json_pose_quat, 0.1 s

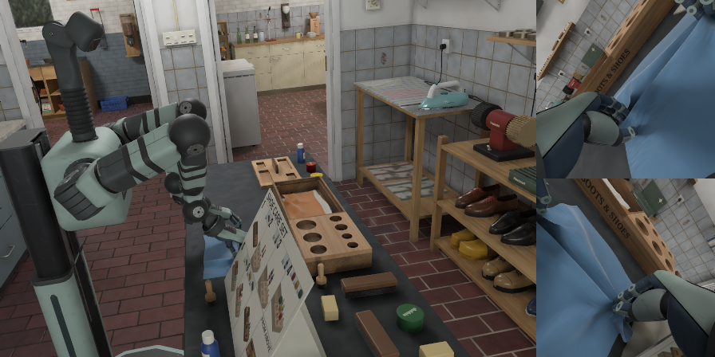R 418 -126 36, 1 0 -100, 100 -2 1, 0, tips 14 36 105, 19 45 106, 2 40 104, -10 38 102. L 406 53 13, 15 0 -99, -99 3 -15, 21, tips 11 -36 104, 17 -70 105, 4 -70 105, -10 -71 102. Base. Camera 359 -1210 728, 14 91 -39, 98 -19 -8
{"right": {"position": [0.418, -0.126, 0.036], "rotation": [0.001, 0.714, 0.700, 0.003], "gripper": 0.000, "thumb": [0.014, 0.036, 0.105], "index": [0.019, 0.045, 0.106], "middle": [0.002, 0.040, 0.104], "ring": [-0.010, 0.038, 0.102]}, "left": {"position": [0.406, 0.053, 0.013], "rotation": [0.054, -0.694, 0.716, -0.055], "gripper": 0.021, "thumb": [0.011, -0.036, 0.104], "index": [0.017, -0.070, 0.105], "middle": [0.004, -0.070, 0.105], "ring": [-0.010, -0.071, 0.102]}, "base": [0.000, 0.000, 0.000]}

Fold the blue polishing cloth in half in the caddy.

{"right": {"thumb": [0.017, 0.070, 0.085], "index": [0.015, 0.022, 0.095], "middle": [0.004, 0.033, 0.100], "ring": [-0.010, 0.039, 0.102]}, "left": {"position": [0.398, 0.053, 0.012], "rotation": [0.053, -0.694, 0.716, -0.055], "gripper": 0.024, "thumb": [0.010, -0.033, 0.105]}}
